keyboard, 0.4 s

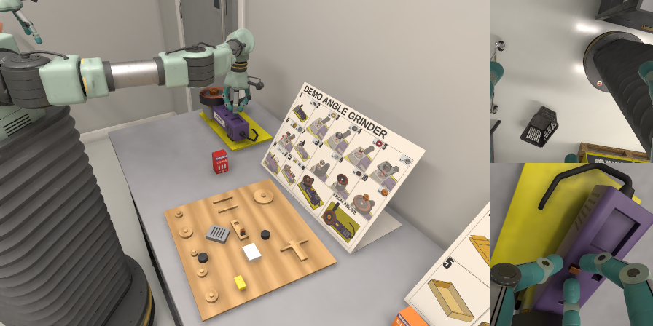R -35 557 1051, -8 100 -4, -88 -9 -48, 21, tips 0 -19 147, 16 9 147, -16 9 146. L -777 325 1134, 0 100 0, 95 0 -31, 142, tips 0 82 147, 71 -41 147, -71 -41 147. Base. Camera 663, 0 61 79, 100 0 0

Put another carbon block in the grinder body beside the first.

R> d3 r20 s45
